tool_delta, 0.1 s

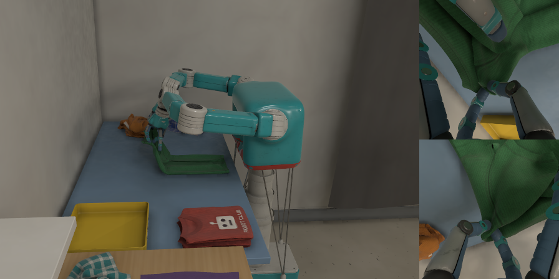R -230 625 1630, -33 94 -3, -85 -31 -42, 1, tips 0 -5 122, 97 0 107, 0 9 123, -98 0 106. L -221 628 1474, -33 94 -3, 86 31 41, 1, tips 0 5 122, 99 0 106, 0 -9 123, -98 0 106. Base. Camera 786, 2 38 92, 100 -4 0

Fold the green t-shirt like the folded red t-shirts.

R500500500500500500499t500503498i500500500m500491495r500500500 L500500500500500500499t500497498i501500498m500507496r501500500 B497500500
